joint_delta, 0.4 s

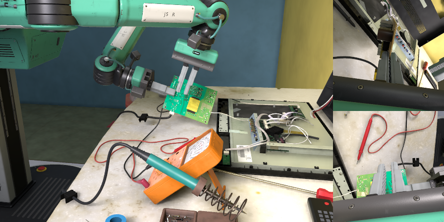R joints 95 35 -98 73 106 -101 -56, 655 -264 156, -31 -1 -95, -95 -5 31, 10. L joints 93 -14 -119 90 26 -94 -15, 608 -169 112, 95 6 -31, 26 -73 63, 1. Torso joints 493. Camera 747 -1138 413, -15 93 -35, 99 15 0

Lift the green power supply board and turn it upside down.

R499500500500500501500500 L507489492491507503134499 T501
